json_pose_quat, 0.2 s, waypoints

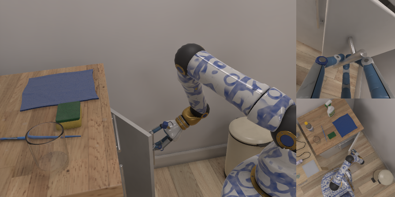R 331 -428 588, 83 1 -56, 2 -100 1, 4, tips 0 -11 145, 7 4 144, -8 6 144. Camera 476 438 1326, -15 -85 -50, -98 20 -5
{"arm": {"position": [0.331, -0.428, 0.588], "rotation": [0.000, -0.884, -0.010, -0.468], "gripper": 0.004, "thumb": [0.000, -0.011, 0.145], "index": [0.007, 0.004, 0.144], "middle": [-0.008, 0.006, 0.144]}}

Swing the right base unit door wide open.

{"arm": {"position": [0.295, -0.458, 0.587], "rotation": [0.004, -0.885, -0.012, -0.465], "gripper": 0.000, "thumb": [0.000, -0.004, 0.142], "index": [-0.001, 0.000, 0.139], "middle": [0.000, -0.001, 0.139]}}
